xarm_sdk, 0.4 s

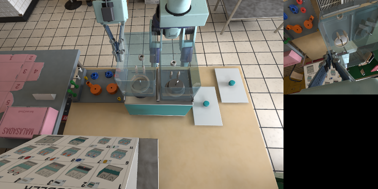R 478 -275 370, 48 2 -87, 2 100 3, 2. Base. Camera 827 -144 780, -41 -8 -91, -4 100 -7
arm.set_servo_cartesian([477.7, -275.2, 369.6, 177.7, 28.9, 177.9])
arm.set_gripper_position(15)
base.move(0.0, 0.0, 0.0)

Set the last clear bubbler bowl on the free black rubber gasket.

arm.set_servo_cartesian([475.3, -272.1, 362.8, 177.4, 28.5, 177.8])
arm.set_gripper_position(0)
base.move(0.0, -0.2, 0.0)
